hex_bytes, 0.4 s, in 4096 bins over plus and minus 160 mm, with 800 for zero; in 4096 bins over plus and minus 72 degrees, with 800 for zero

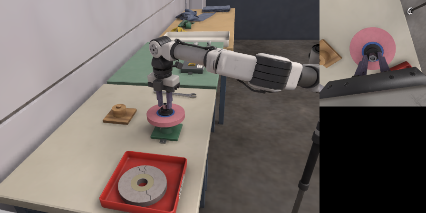R -13 475 846, 0 100 1, 83 0 -55, 29. Base. Camera 1467, -3 50 87, 100 7 0

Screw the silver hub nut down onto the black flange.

7FD7FF8037FC809473FF5800800800
